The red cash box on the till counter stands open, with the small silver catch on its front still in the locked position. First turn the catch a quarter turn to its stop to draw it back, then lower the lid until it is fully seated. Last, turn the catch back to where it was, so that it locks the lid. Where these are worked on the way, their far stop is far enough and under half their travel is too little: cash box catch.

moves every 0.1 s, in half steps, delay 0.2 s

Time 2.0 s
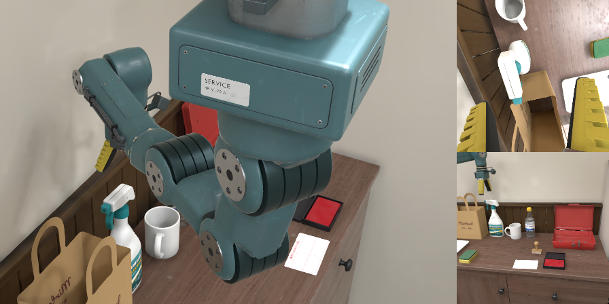C535 R468718536500600500592500461092e495660466

hold
B502500500
B508500500
B517499500
B526499500
B534500500
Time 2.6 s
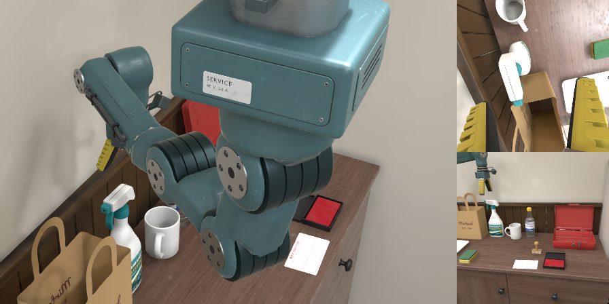C535 R468718538500600500592500461092e495660467

B541499500
B547498500
B553499500
B559499500
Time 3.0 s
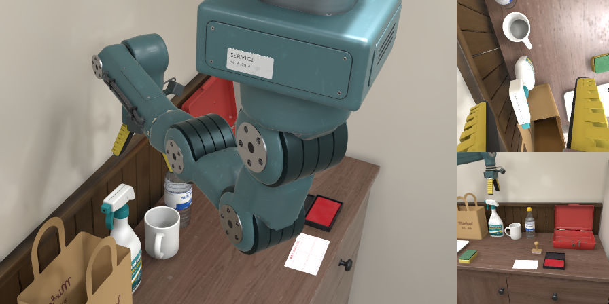C535 R475718552500600500592500461092e501660480

B563498500
B566498500
B569498500
B570498500
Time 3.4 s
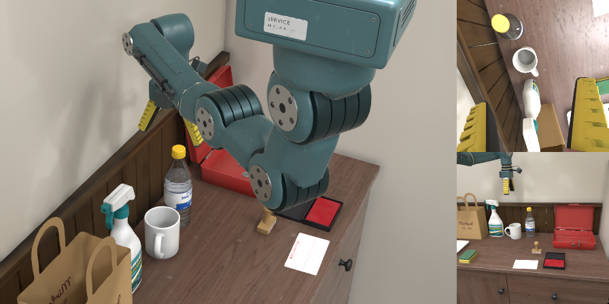C535 R486718576500600500592500461092e511661503

B570498500
B569498500
B568498500
B565498500
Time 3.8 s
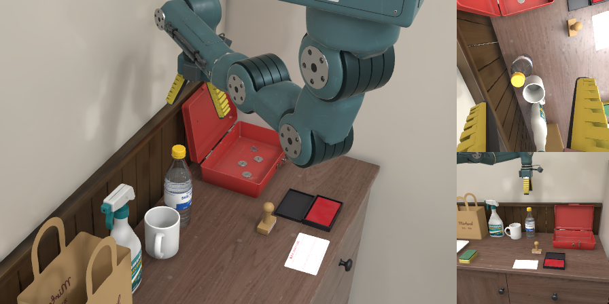C535 R498718604500600500592500461092e524660531

B562499500
B557499499
B551498499
B545499500
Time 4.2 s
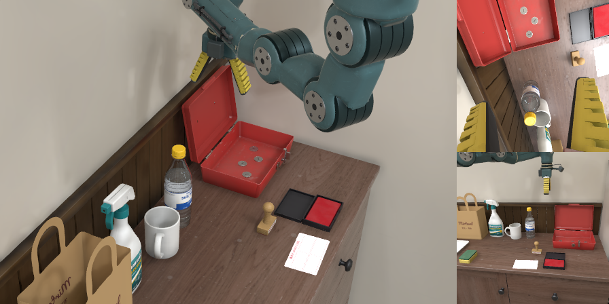C535 R509718627500600500592500461092e535660557

B538499501
B531499500
B522500500
B514500500
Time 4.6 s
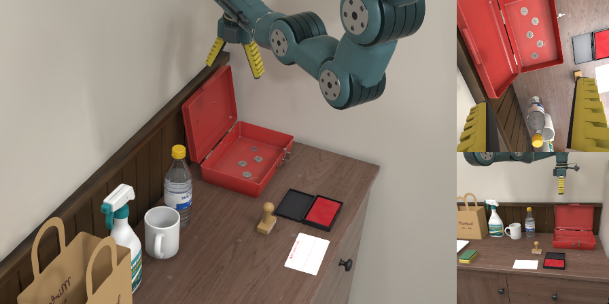C535 R517718646500600500592500461092e544660575

B506499500
hold
hold
hold
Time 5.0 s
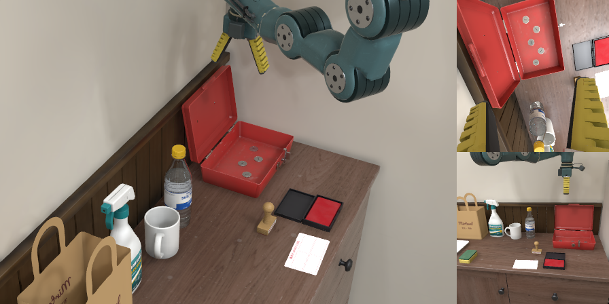C535 R520718652500600500592500461092e547660582

hold
R508502503502500504500
R516504505504500511500
R533512510507502518500
